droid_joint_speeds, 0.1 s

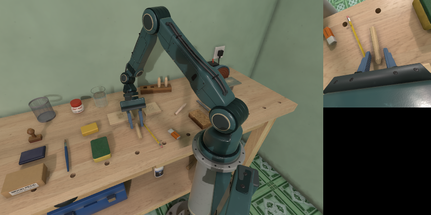R joints 24 50 102 -29 57 48, 358 -65 837, -37 46 -81, 78 62 0, 36. Camera 51 419 1379, 28 -74 -61, -93 -36 0

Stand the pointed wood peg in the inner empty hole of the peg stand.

[0.00, 0.01, 0.00, 0.00, 0.00, 0.00, 0.74]
